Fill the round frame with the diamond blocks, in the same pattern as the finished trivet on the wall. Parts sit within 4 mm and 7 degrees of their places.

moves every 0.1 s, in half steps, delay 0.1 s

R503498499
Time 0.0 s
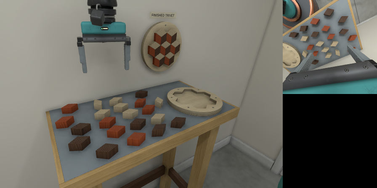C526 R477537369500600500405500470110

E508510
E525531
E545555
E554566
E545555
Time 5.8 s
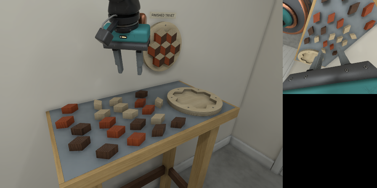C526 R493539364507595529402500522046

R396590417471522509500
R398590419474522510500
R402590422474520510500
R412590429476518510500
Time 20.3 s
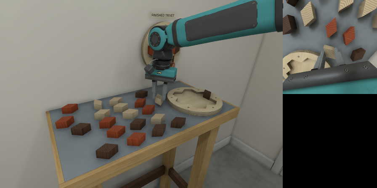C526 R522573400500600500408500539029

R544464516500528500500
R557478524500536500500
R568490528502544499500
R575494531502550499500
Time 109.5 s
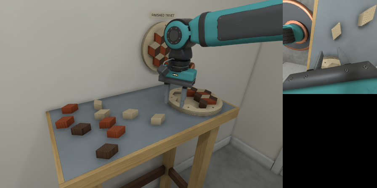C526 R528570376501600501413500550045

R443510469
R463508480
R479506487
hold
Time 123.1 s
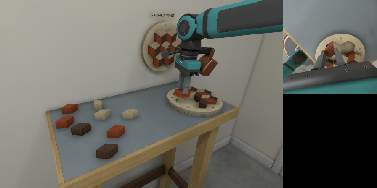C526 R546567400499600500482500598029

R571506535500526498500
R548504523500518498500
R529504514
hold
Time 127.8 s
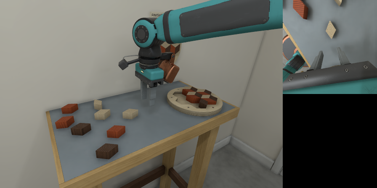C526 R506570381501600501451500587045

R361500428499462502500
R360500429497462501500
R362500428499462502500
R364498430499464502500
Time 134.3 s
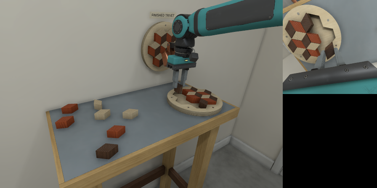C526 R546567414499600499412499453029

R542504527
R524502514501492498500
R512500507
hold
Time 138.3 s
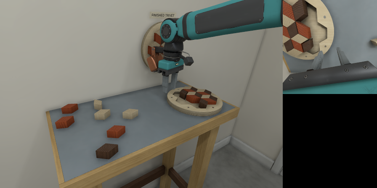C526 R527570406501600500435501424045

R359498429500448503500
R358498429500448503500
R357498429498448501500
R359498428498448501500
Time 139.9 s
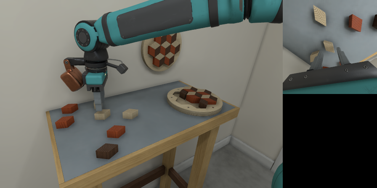C526 R467573377500600500504500400045

hold
R504510500
R504522502
R506534502
R504536500
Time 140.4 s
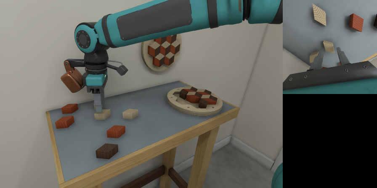C526 R467574377500600500504500400045

R504530500
R502520498
hold
R502504498
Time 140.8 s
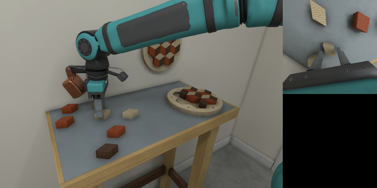C526 R468579377500600500504500400045

hold
R502498500500500500478
hold
hold
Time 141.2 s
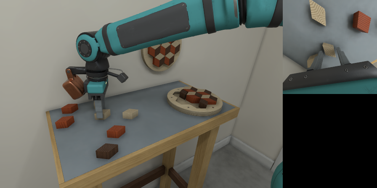C526 R468580377500600500504500400035

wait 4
R504498498
hold
R504496498
hold
hold
R502484498
R502468500
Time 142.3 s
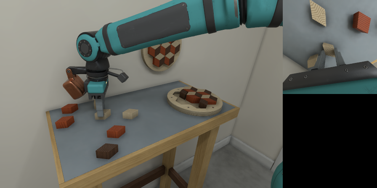C526 R468580377500600500504500400029

R506446500
R512432504
R529434515
R551446528
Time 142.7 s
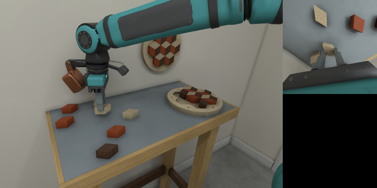C526 R469571378500600500504500400029

R578466545
R604480558
R621490569
R631496575
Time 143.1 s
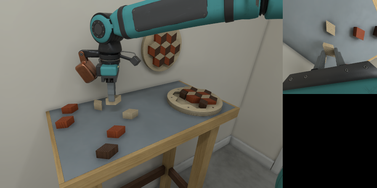C526 R479568384499600500504500400029

R635496577
R637498577
R639496580
R639498580
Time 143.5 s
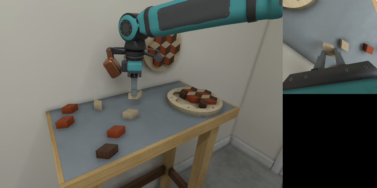C526 R499567395499600499504499400029

R639498580
R639498580
R637498578
R633498575502502498500
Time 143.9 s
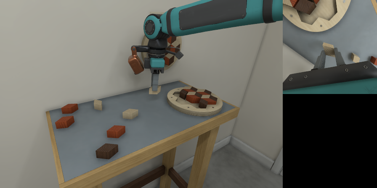C526 R519567407499600499504499400029

R621500569
R608502560
R586504547
R565506536
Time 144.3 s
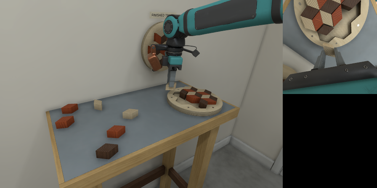C526 R536568418499600500503500400029

R543504523
R526502513
hold
hold
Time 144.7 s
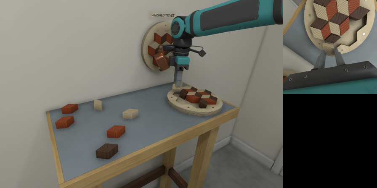C526 R543569422500600500503500400029

R502498500
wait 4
R500498498
hold
hold
R498506498
R498512498
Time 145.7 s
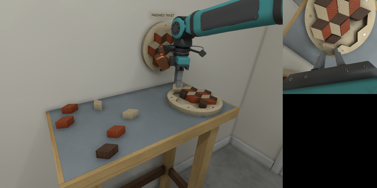C526 R543569422500600500503500400029

R498518498
R500522498
R504522494
R508522492
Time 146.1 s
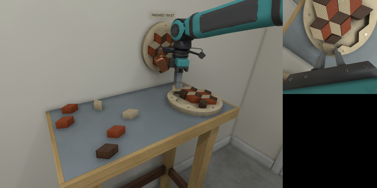C526 R543571422500600500503500400029

R508520492
R506518494
R504518498
R502518500
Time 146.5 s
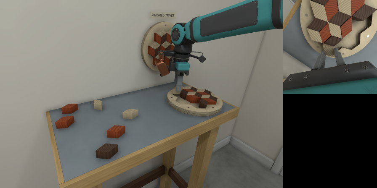C526 R544574421500600500503500400029

R500514500
R500510500500500500510
R500506498500500500509
hold
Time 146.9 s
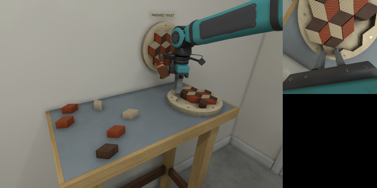C526 R544577421500600500503500400039

hold
hold
hold
R500484500
R498472498500498500500
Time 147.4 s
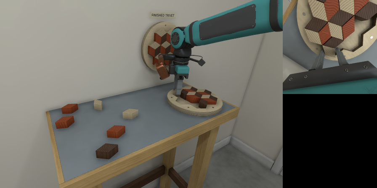C526 R544578421500600500503500400038

R488458494500496500500
R474454487500490500540
R447460478500482500540
R417472468500474500540
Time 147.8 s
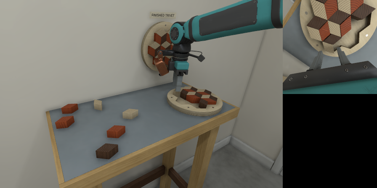C526 R542572420500600500506500400057

R389486456500464500538
R369494448500458500500
R357496444500454500500
R351498443500454502500
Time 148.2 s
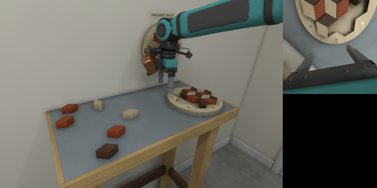C526 R526570415501600500523500403106

R350498441499452502500
R349498441499452502500
R349500441497452501500
R349498441499452502500
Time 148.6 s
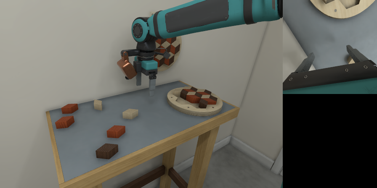C526 R501570405501600501549500413106

R348500440499452502500
R348498441499452502500
R349498439499452502500
R349498440499452502500
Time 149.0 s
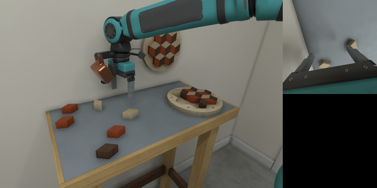C526 R481570398501600500566500425106

R351498443499452501500
R356498444499454501500
R367502450498458501500
R381506453498462501500
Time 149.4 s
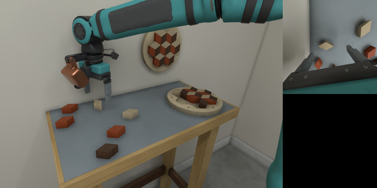C526 R459570389501600500582500443106

R407510463499470503500
R430510472499476503500
R456508481
R474504488500490500500
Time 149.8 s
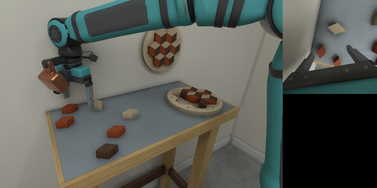C526 R445572384500600500590500457106

R488502493500496500500
hold
hold
hold
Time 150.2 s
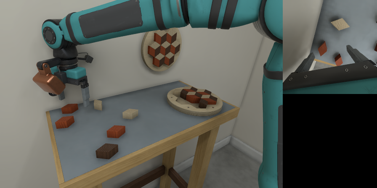C526 R442572383500600500591500459106

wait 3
R504496500
hold
hold
R504508498
R505520498
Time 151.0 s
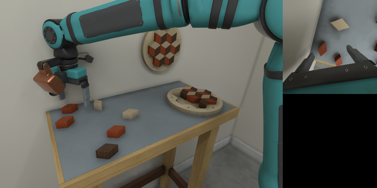C526 R442572383500600500591500459106

R506532499
R506534499
R504528500
R504520498
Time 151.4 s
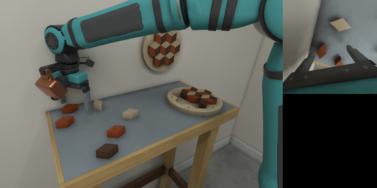C526 R443577383500600500591500459106

hold
hold
hold
R502498499500500500460
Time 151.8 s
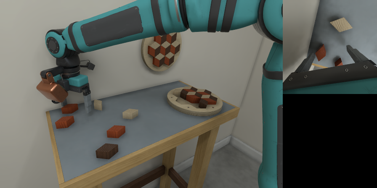C526 R443579383500600500591500459106

R502498499500500500460
R502498499500500500460
R502496499500500500460
R502496499500500500470
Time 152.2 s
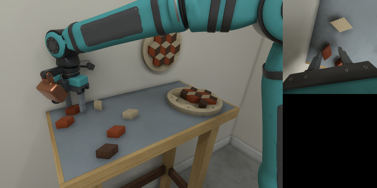C526 R443579383500600500591500459043

hold
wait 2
R502484499
R504470498
R506448499
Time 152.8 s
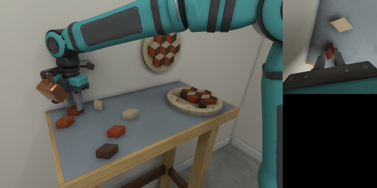C526 R443579383501600500591499459029

R512434501501502502500
R529434507501508502500
R551444512500516500500
R582462522500526500500
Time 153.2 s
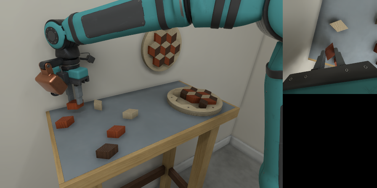C526 R444571384500600500591500459029

R608478530500534500500
R629488536500540500500
R640494539500544500500
R646498541502544499500
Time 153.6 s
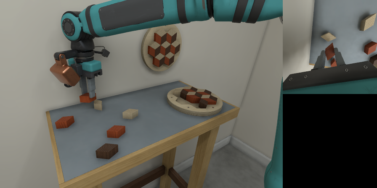C526 R457567387500600500584500446029

R650498541502546499500
R651498541502546499500
R651496542501546499500
R651496541501546499500
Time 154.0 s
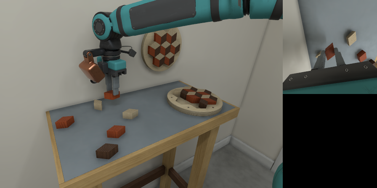C526 R479567394500600500569500428029

R650496542501546498500
R649498541500546500500
R650498541500546500500
R649498542500546500500
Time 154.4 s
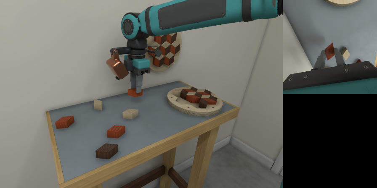C526 R503567401499600500547500412029

R649496541501546498500
R648498541501546498500
R643498540501544498500
R629500536501540498500
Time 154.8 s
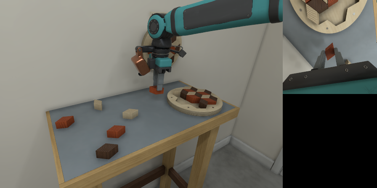C526 R522567407499600500528500404029

R614502532500534498500
R589504524500528498500
R568504519500520498500
R543504512500514498500
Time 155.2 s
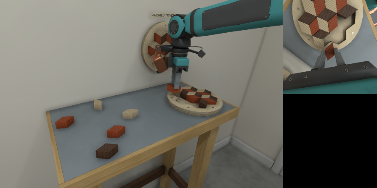C526 R540567412499600500509500400029

R526502506
hold
R506498500
hold
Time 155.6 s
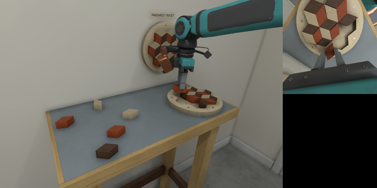C526 R546568413500600500503500400029

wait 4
R500498498
hold
hold
R498506496
R496512494
R496520494
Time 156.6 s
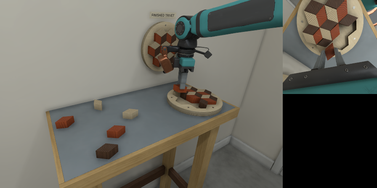C526 R546568413500600500503500400029

R498522496
R504524500
R508522502
R508520502
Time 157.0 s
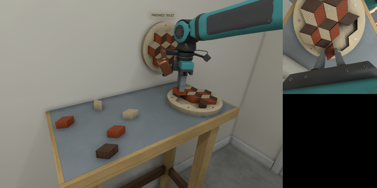C526 R545572413500600500503500400029

R506516500
R502512500
R500508500
hold
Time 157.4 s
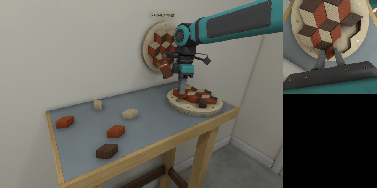C526 R546575413500600500503500400029

R500502498500500500510
R502500498500500500509
hold
hold
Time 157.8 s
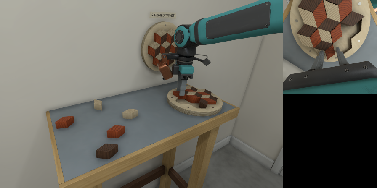C526 R546575414500600499503499400038

hold
R500498498
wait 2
R500486498
R498476496
R488468490502502500500
